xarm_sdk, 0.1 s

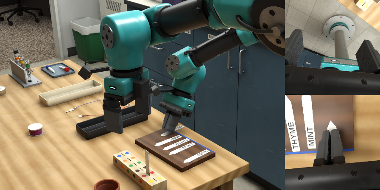R 775 -149 36, 13 49 -86, 97 -25 0, 2. L 632 234 268, 0 0 -100, 0 -100 0, 94. Camera 70 953 709, 54 -74 -39, -82 -57 -5
right.set_servo_cartesian([775.3, -149.0, 35.9, 179.7, -30.4, 75.9])
right.set_gripper_position(19)
left.set_servo_cartesian([631.7, 233.6, 268.2, 179.9, -0.1, 0.0])
left.set_gripper_position(850)

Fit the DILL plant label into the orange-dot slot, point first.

right.set_servo_cartesian([774.7, -150.4, 36.5, 179.6, -30.1, 75.9])
right.set_gripper_position(55)
left.set_servo_cartesian([631.8, 233.6, 268.2, 179.9, -0.1, -0.1])
